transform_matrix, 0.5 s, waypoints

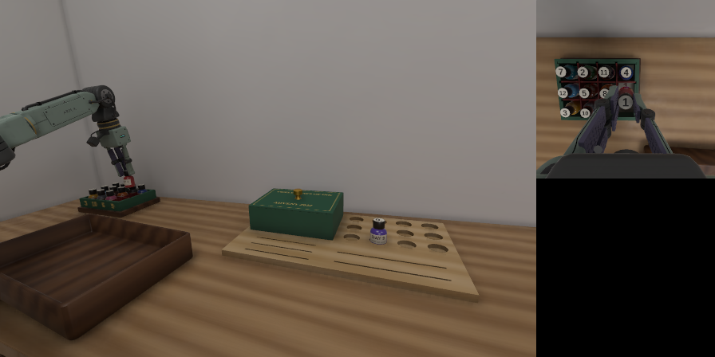R 820 370 144, 21 0 -98, -1 -100 0, 22. Base. Camera 184 -436 293, 90 38 -23, 38 -92 -6
matrix: 0.977 -0.006 0.213 0.820 -0.007 -1.000 0.002 0.370 0.213 -0.003 -0.977 0.144; gripper: 0.022
base: 0.000 0.000 0.000

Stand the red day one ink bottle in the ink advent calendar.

matrix: 0.977 -0.018 0.210 0.820 -0.018 -1.000 -0.003 0.370 0.211 -0.001 -0.978 0.084; gripper: 0.013
